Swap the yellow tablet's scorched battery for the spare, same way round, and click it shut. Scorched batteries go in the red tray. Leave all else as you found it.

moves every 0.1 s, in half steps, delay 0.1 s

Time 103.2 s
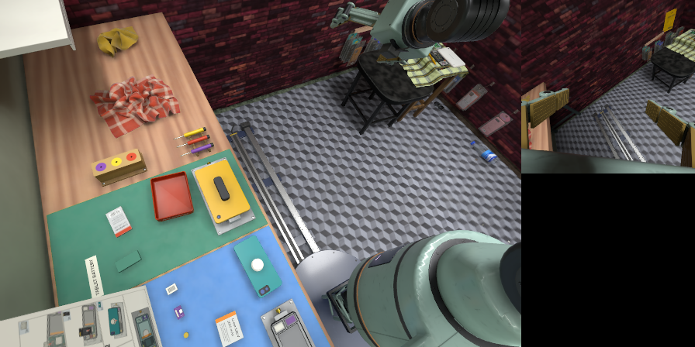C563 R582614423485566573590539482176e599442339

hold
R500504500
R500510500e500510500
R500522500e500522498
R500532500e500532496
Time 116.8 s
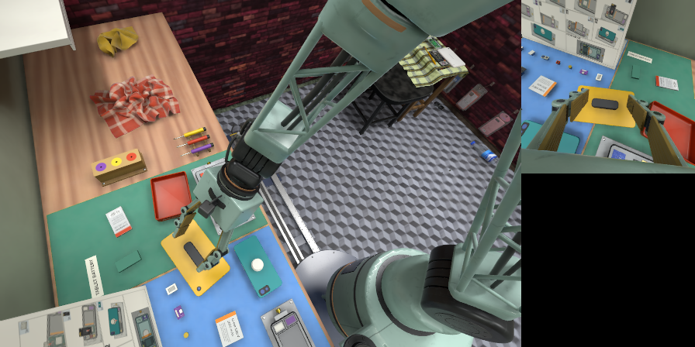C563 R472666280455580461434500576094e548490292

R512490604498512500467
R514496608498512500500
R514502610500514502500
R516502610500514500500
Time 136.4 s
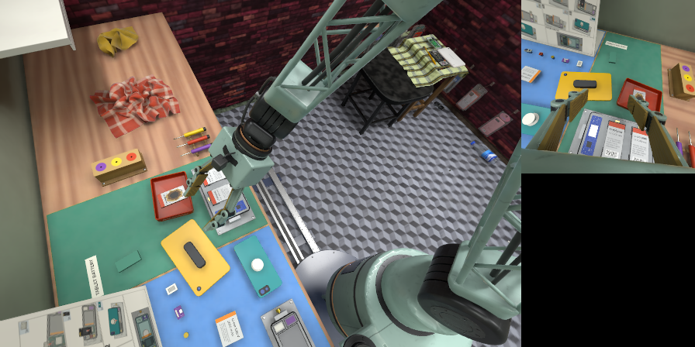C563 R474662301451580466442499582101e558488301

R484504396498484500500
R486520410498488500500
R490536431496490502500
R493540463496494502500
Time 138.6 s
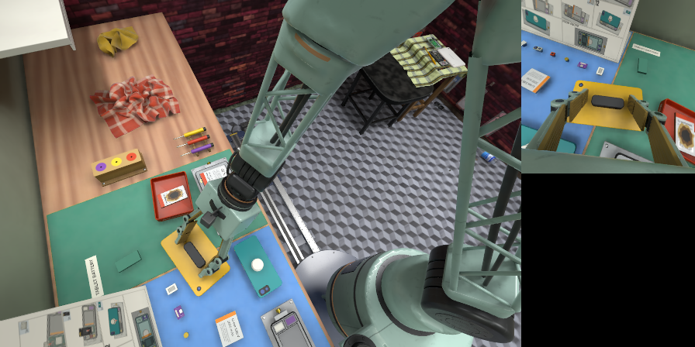C563 R471679277455580460434500575101e536498296

hold
hold
hold
hold
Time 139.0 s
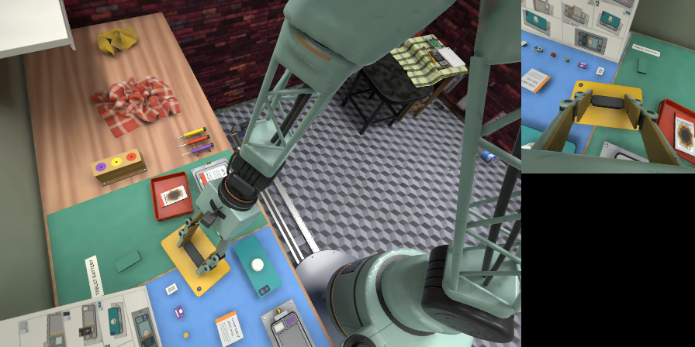C563 R471679277455580460434500575079e537498296

hold
hold
hold
R498490500
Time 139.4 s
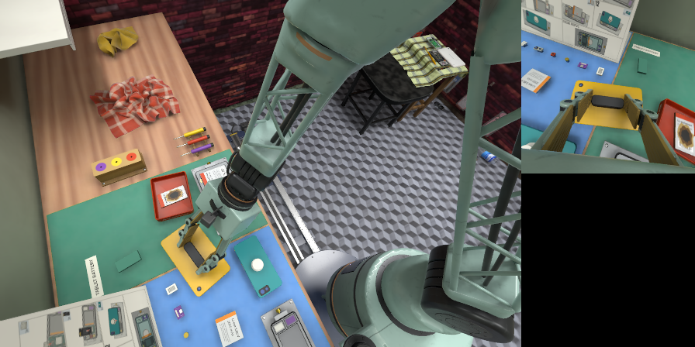C563 R471679277455580460434500575079e537498296

R498472500
R500444500
R503424508
R513428533500504500500
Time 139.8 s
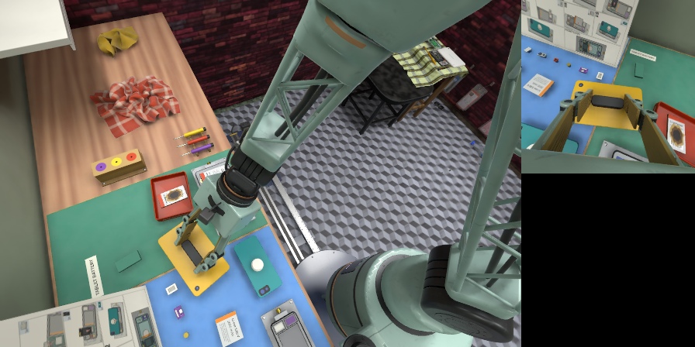C563 R471671277455580460434500575079e543493293

R520450564500510500500
R526476587498514502500
R531494597498514500500
R532502604500516500500
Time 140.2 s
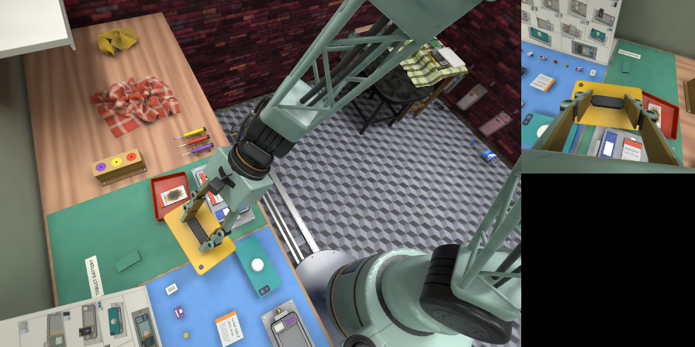C563 R476661292452579463440500580079e557487293

R531502601502516498500
R533502602502518498500
R531506597502518498500
R526520583504514498500
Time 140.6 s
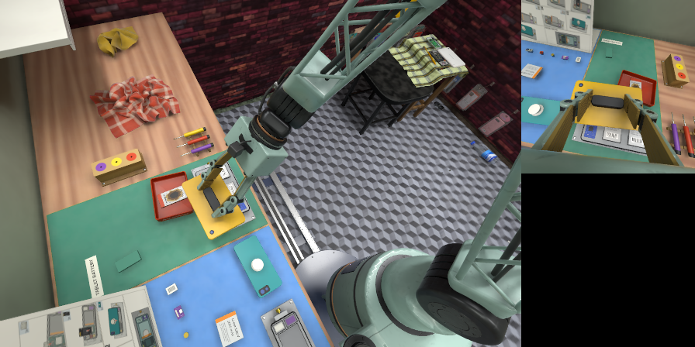C563 R483661314447579468449501586079e563488305

R518534562504510498500
R509538535502508498500
R503532512
R500518500
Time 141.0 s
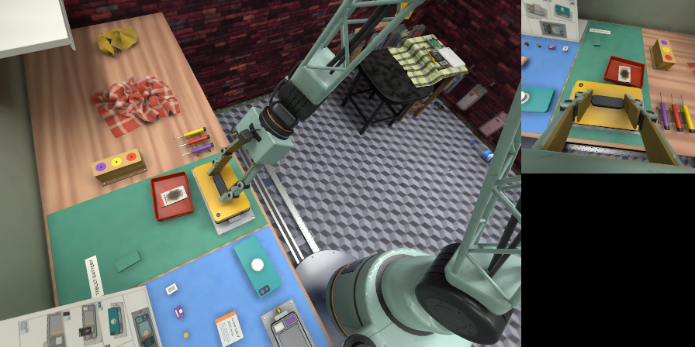C563 R486668325446579472455501589079e563491314

hold
R502500498
hold
hold
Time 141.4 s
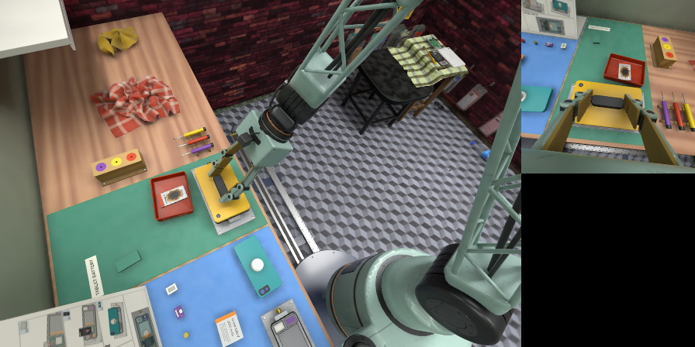C563 R486669325446580473455500590079e562492315

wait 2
R500506500
R500510502
R500514502
R500514500
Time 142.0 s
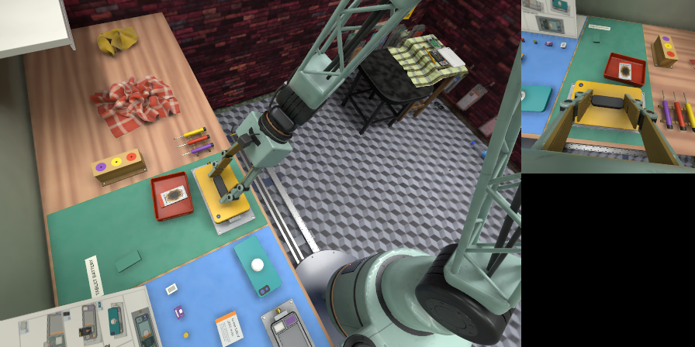C563 R486671325446580473455500589079e561493316

R498516498
R498522498
R496528498
R496532498
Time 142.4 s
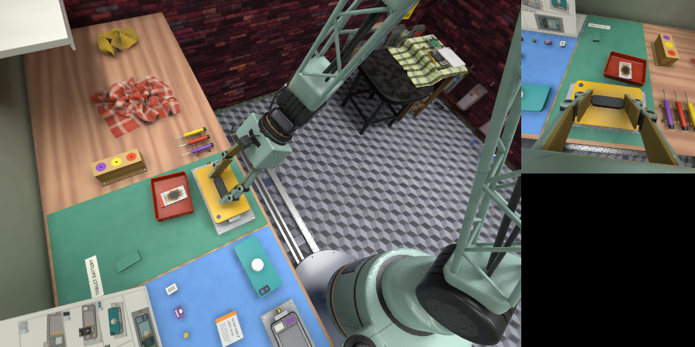C563 R486672325446579473455500589079e560494318

R496534498
R496532498
R496524498
R498514498
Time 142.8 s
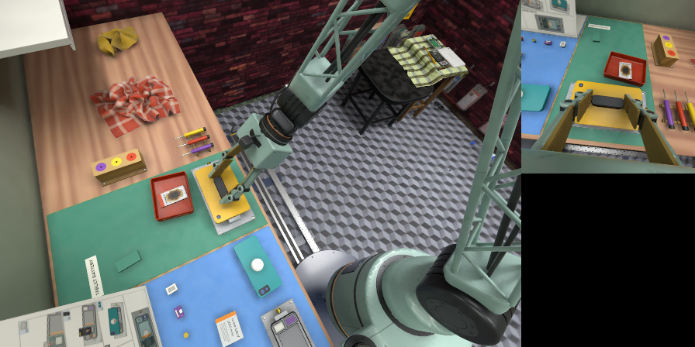C563 R486672325445579473455500589079e560494318

R498506500
R500498500
R500496500
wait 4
R500498500
R500500500500500498521
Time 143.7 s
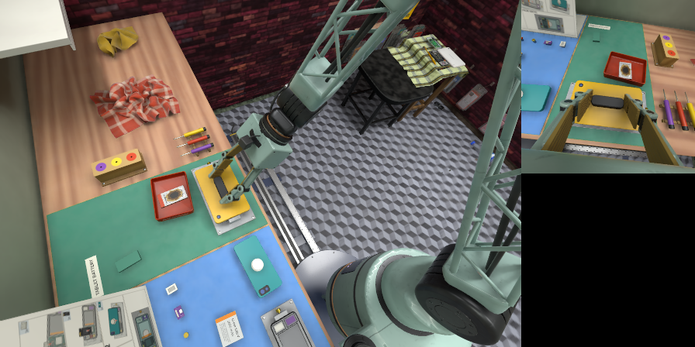C563 R486672325445579473455500589079e560494318

hold
hold
hold
R500498500
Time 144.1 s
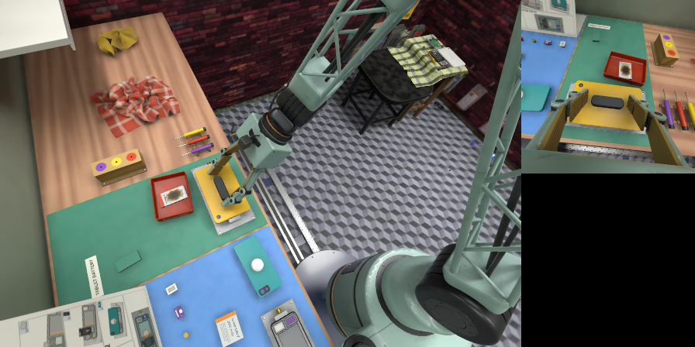C563 R486672325446579473455500590100e560494318

R500486500
R502468500
R510440503
R519420510
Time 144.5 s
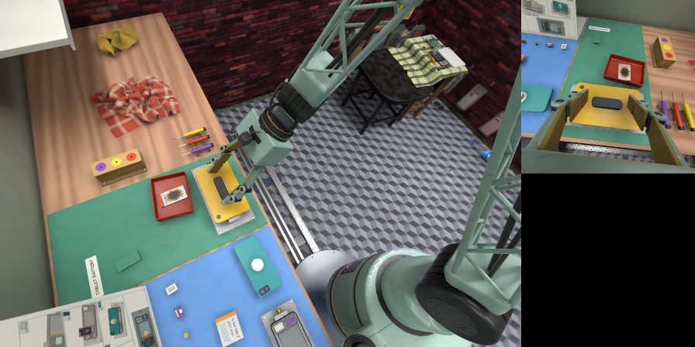C563 R486667325446580473455500589100e562492315

R538416520
R548428525
R542446520
R527468513
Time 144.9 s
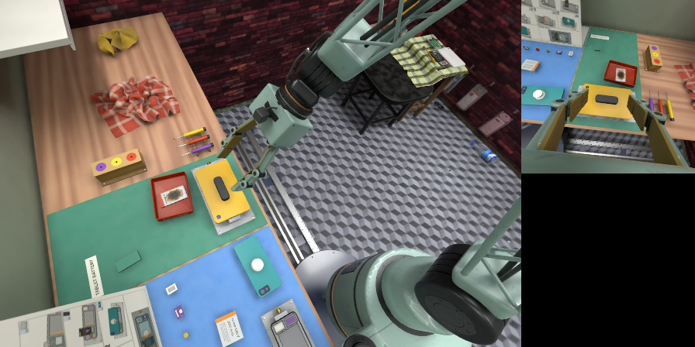C563 R495650329446580473456500590100e578483304

R513488507
hold
hold
hold
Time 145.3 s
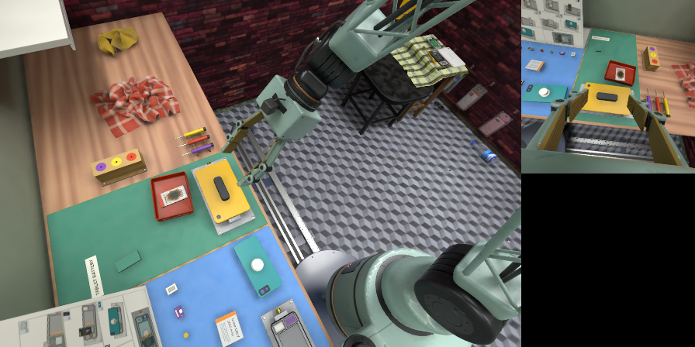C563 R497647330446580473455500590100e582481302

hold
hold
hold
hold
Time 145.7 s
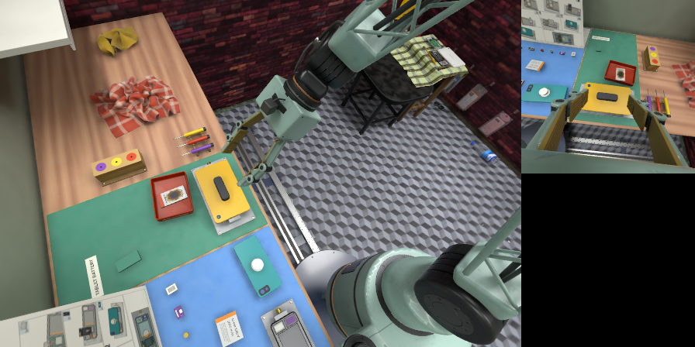C563 R497647330446580473455500589100e582481302

hold
hold
hold
hold
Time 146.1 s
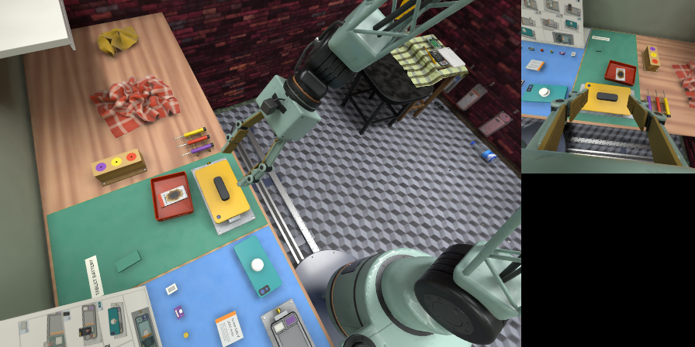C563 R497647330446580473455500589100e582481302

done
